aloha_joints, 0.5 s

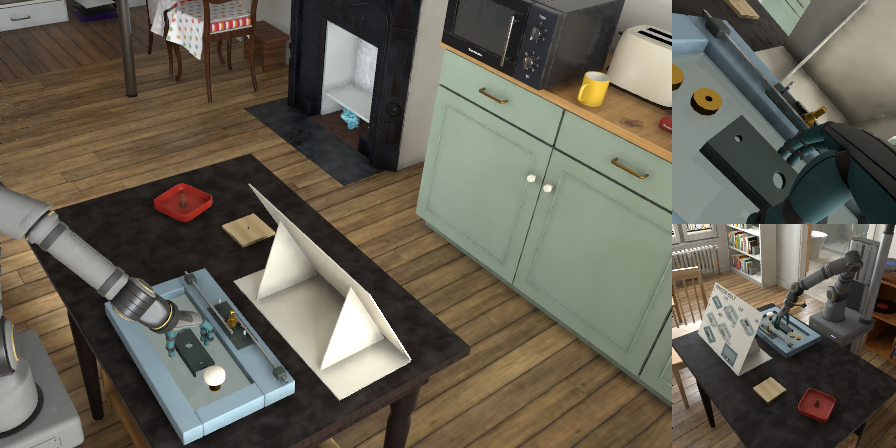R joints 105 -29 80 139 85 38 -85, 414 -70 773, 0 0 -100, 100 -1 0, 60, tips 13 3 105, 20 75 106, 5 76 105. Torso joints 373. Base. Camera 5 -1025 1851, 50 63 -59, 81 -58 8
[1.829, -0.510, 1.398, 2.419, 1.489, 0.661, -1.488, 0.75, 0.013, 0.003, 0.105, 0.020, 0.075, 0.106, 0.005, 0.076, 0.105, 0.373, 0.000, 0.000, 0.000]

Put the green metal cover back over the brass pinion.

[1.827, -0.510, 1.398, 2.421, 1.491, 0.660, -1.490, 0.63, 0.013, 0.007, 0.105, 0.020, 0.071, 0.106, 0.005, 0.069, 0.105, 0.373, 0.000, 0.000, 0.000]
